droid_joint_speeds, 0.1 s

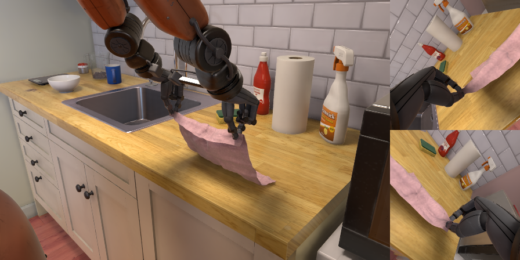R joints -45 55 -37 96 28 5 -12, 578 15 142, 3 1 -100, 99 15 3, 0, tips 13 33 103, 14 46 104, 6 38 53, -8 36 47. L joints -30 41 -45 111 -50 -5 57, 548 218 146, 2 0 -100, -99 -16 -2, 0, tips 13 -34 103, 14 -46 104, 5 -38 53, -9 -36 47. Torso joints 228. Camera 179 -418 385, 52 77 -37, 82 -57 -2

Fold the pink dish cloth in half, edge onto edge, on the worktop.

[-0.35, -0.24, -0.41, -0.15, -0.08, 0.48, 0.10, 0.99, 0.000, 0.000, 0.000, 0.000, 0.000, 0.000, 0.000, 0.000, 0.000, 0.000, 0.000, 0.000, 0.21, -0.75, 0.62, -0.10, -0.07, 0.82, -0.31, 1.00, 0.000, 0.000, 0.000, 0.000, 0.000, 0.000, 0.000, 0.000, 0.000, 0.000, 0.000, 0.000, 0.000]
